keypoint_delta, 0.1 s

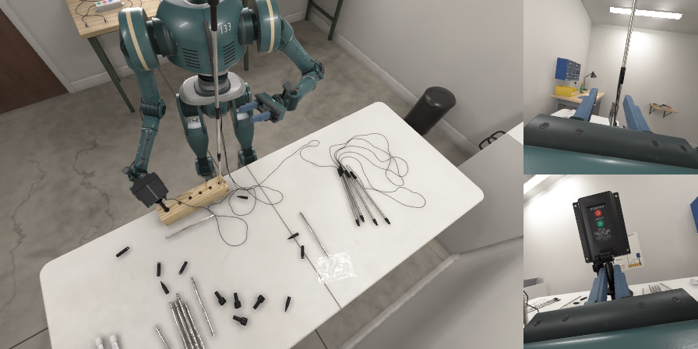R -355 842 370, 62 -43 -65, -72 0 -69, 12. L -19 592 549, -72 -30 -63, -67 4 74, 46. Base. Camera 1770, 3 87 49, 100 -4 0

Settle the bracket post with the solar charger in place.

R502502499490498491508498508 L500500500500500500500500500 B500500500
